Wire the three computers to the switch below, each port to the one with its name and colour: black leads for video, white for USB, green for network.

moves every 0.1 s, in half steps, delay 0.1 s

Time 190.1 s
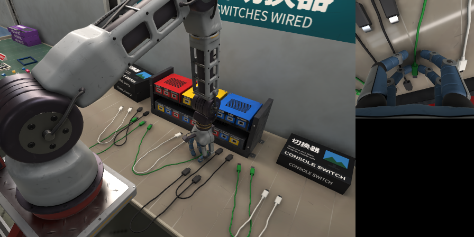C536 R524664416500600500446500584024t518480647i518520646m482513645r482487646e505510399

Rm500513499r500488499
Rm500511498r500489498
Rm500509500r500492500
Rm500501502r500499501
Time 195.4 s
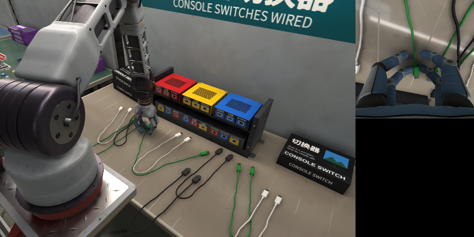C536 R465664457500600500405500531024t518480646i518520646m482516646r482490643e457512428

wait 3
Ri500501500m500487495
hold
hold
R500484500
R500460500500504500500
R500428500500506500500
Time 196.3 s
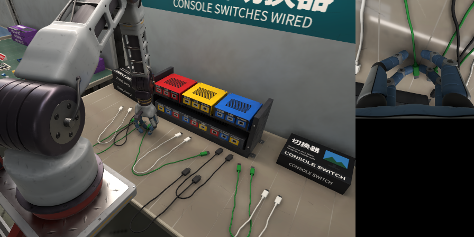C536 R465664457500600500405500531025t518480647i518520646m482515646r482489643e457511427

R503408499500508500500
R508398496500512500500
R519400489499516502500
R544420474499524502500
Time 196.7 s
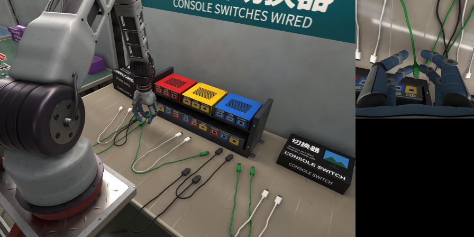C536 R466645457500600501407500537025t518480647i518521646m482515646r482489643e456496419

R570448460500532500500
R585474451498536499500
R590490447498536499500
R591500445500536500500
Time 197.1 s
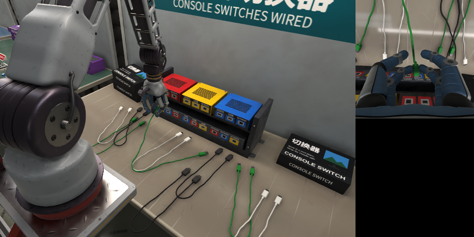C536 R480632449500600500418500557025t518480647i518521646m482515646r482489643e463486408

R592500443500536500500
R594500444500536500500
R591502445500536500500
R587514447498534499500
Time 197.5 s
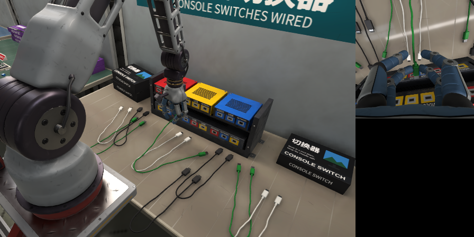C536 R500632436500600501436499577025t518480647i518521646m482515646r482489643e477485400

R580530452498532499500
R558554466500522500500
R535574480500514500500
R515586491
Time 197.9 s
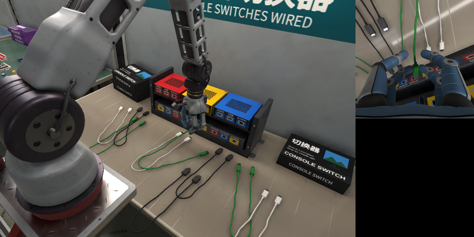C536 R516638426499600500455499590025t518480647i518521646m482515646r482489643e490490396

R504586498
R499578502
R499566502
R498546499
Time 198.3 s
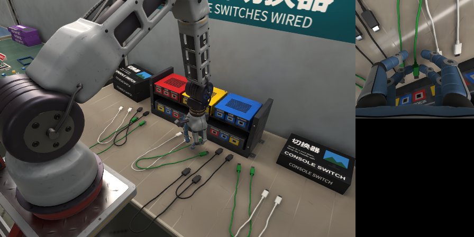C536 R518657425499600500458500591025t518480647i518521646m482515646r482489643e497505403

R500528500
R500512500
hold
hold
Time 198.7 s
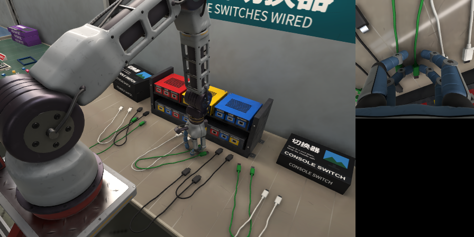C536 R518664425500600500458500591025t518480647i518521646m482515646r482489643e499511405

R500500500
Rm500506500r500492500
Rm500511500r500489498
Rm500514499r500490497
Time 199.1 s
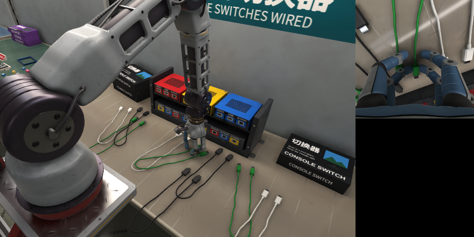C536 R518664425500600500458500591025t518480647i518521646m482517646r482487643e499511405

Rm500506500r500490500
Rm500498500r500496503
Rm500495501r500500504
Rr500507503
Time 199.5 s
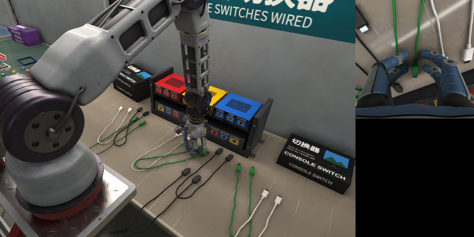C536 R518664425500600500458500591025t518480647i518521646m482525646r482478643e499511405

Rm500497500r500509502
Rr500505503
Rm500499500r500498502
Rr500495500
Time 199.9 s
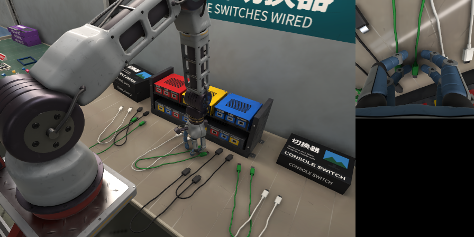C536 R518664425500600500458500591025t518480647i518521646m482521647r482484647e499511405

hold
Rr500497500
Rr500498500
hold
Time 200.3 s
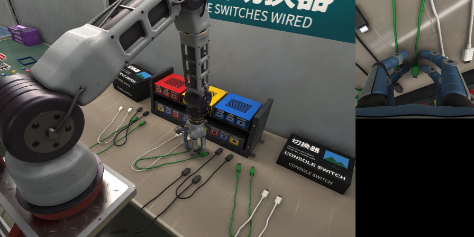C536 R518664425500600500458500591025t518480647i518521646m482521647r482480646e499511405

R500498500
R500482500
R498466496
R491456477500494500500
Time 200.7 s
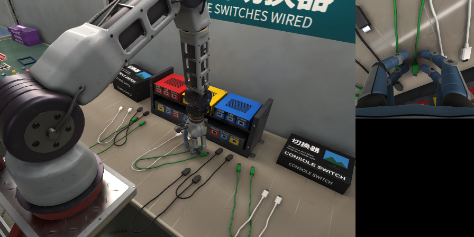C536 R518661425500600500458500591025t518480647i518521646m482521647r482479646e499509405

R483456453500486500500
R474472430500480500500
R467494416500476500500
R466504410498474499500
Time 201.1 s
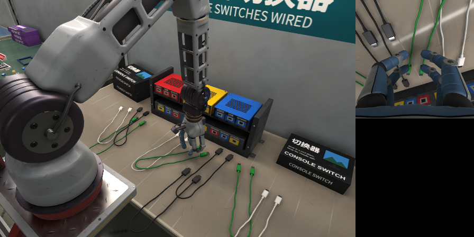C536 R513654413500600500448500585025t518480647i518521646m482521647r482479646e497500399

R466502410498474499500
R467504416500476500500
R472506426500478500500
R482516455497486501500
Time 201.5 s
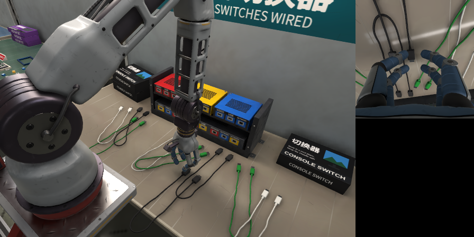C536 R506655395500600501433500574025t518480647i518521646m482521647r482479646e501498393

R492524480
R498520496
R500506500500500500500
hold
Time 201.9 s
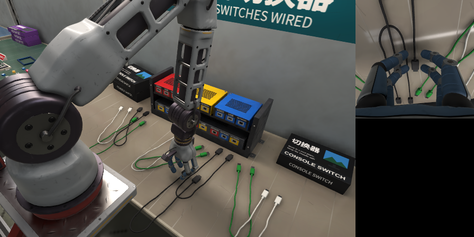C536 R504659390500600500430500571025t518480647i518521646m482521647r482479646e505501392

R500500500
hold
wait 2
R500512500500498500500
R499522502
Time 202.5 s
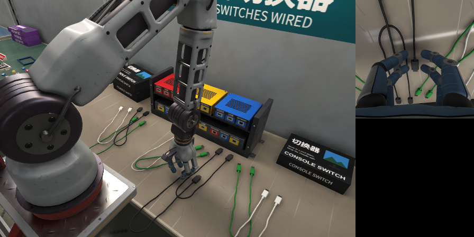C536 R504659390500600500429500571025t518480647i518521646m482521647r482479646e505502392

R495520508500498500500
R490514512
R491514511
R493514507
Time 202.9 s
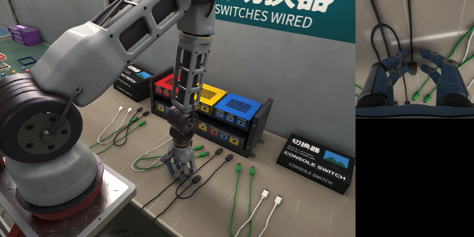C536 R503663392500600500428500570025t518480647i518521646m482521647r482479646e506506395

R495510504
hold
Rm500502500
Rm500503501r500501501
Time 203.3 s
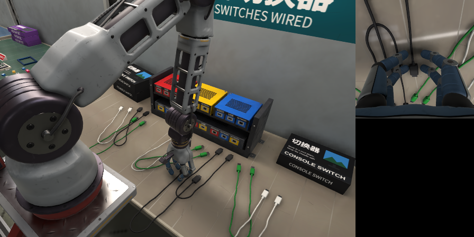C536 R502664393500600500429500570025t518479647i518521646m482520646r482479646e505507397

Rm500504501
Rm500505502
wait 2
R500506500t500503500i500497501m500496500r500504500
Rt500505500i500496501m500495500r500506500
Rt500505500i500495500
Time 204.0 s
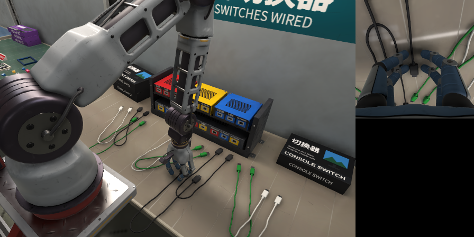C536 R502664393500600500429500570023t518481647i518520647m482521647r482480647e505507397

R500504500t500505500i500494500m500494500r500506500
Rt500505500m500494500r500506500
Rt500505500i500495500m500499500r500501500
Rt500505500i500494500r500501499
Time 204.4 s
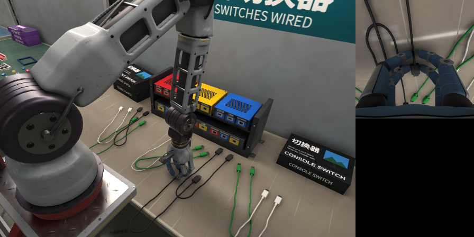C536 R502664393500600500429500570010t519488647i518514647m482517648r482483648e505507397

Rt500505500i500494500
Rt500505500i500494500
Rt500505500i500494500
Rt500506500i500494500
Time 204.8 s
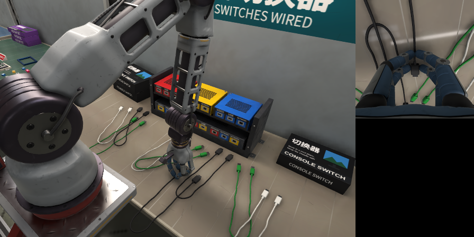C536 R502664393500600500428500570000t519493647i518509647m482517647r482483647e505507397

Rt500506499i500493499
Rt500506499i500492499
Rt500511495i500485493m500487495r500512496
Rt500527483i500464475m500464480r500535481
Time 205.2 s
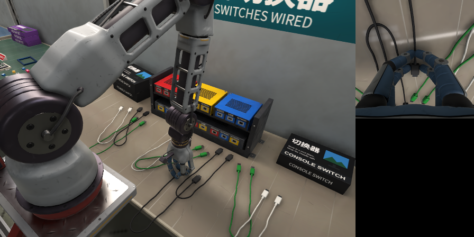C536 R502664393500600500429500570000t519495648i518508648m482518647r482483647e505507397

Rt500539469i500449453m500449461r500550462
Rt500542464i500447446m500447455r500552455
Rt500538467i500448448m500448456
Rr500552456
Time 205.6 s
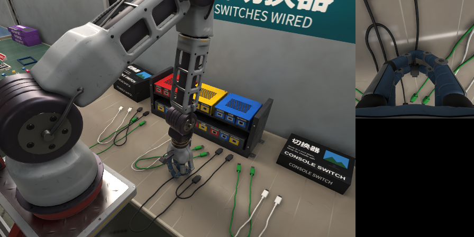C536 R502664393500600500428500570000t518498646i518507647m482514646r482485646e505507397

hold
hold
R500486500
R498464503
R491446525501498498500
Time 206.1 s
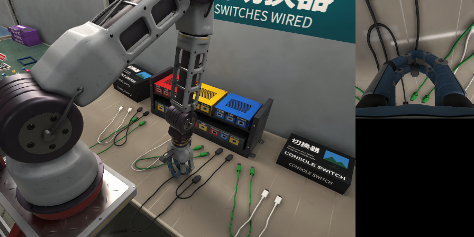C536 R502662393500600500429500570000t518498646i518507647m482514646r482485646e505506396

R484444549501496498500
R478460562500496500500
R477482564500496500500
R478492567500496500500
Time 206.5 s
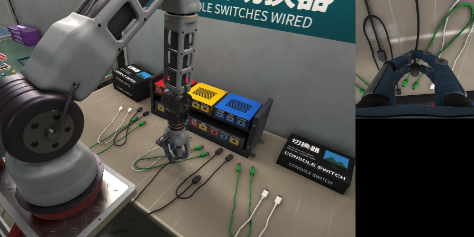C536 R498652404501600500427500568000t518498646i518507647m482514646r482485646e494496398

R474492579500496500500
R470488593500494500500
R466488600499494497500
R466488600499494497500
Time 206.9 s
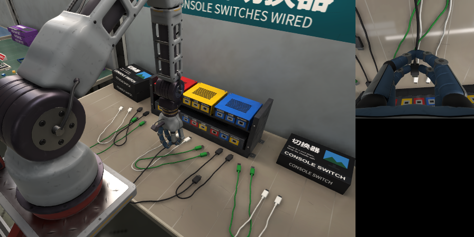C536 R493650419500600500425500566000t518498646i518507647m482514646r482485646e483495406

R466490600500494500500
R466490600502496501500
R466490600503496499500
R467490598501494498500
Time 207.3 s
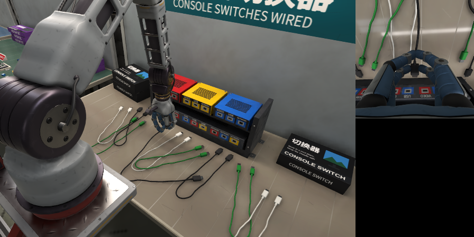C536 R485648444502600500422501562000t518498646i518507647m482514646r482485646e472496413

R472494594500494500500
R477502586500496500500
R492516559
R505526532502498501500
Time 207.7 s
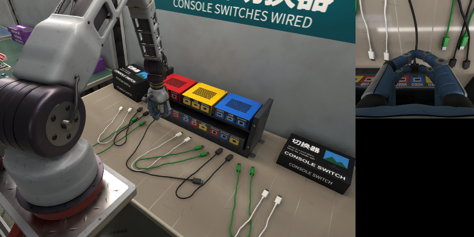C536 R479647463502600500419502559000t518498646i518507647m482514646r482485646e464501420

R510520514
hold
hold
hold
hold
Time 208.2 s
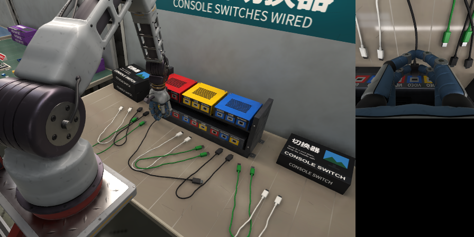C536 R481651466502600500419501559000t518498646i518507647m482514646r482485646e464505422

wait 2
R502498504
R506498506
R507500507
R506500506
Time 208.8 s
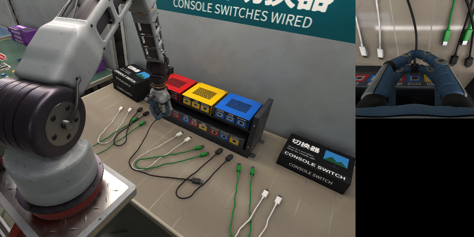C536 R482650467502600501419501559000t518498646i518507647m482514646r482485646e465506422

R504500508
R504500508
R504500505
R503500502
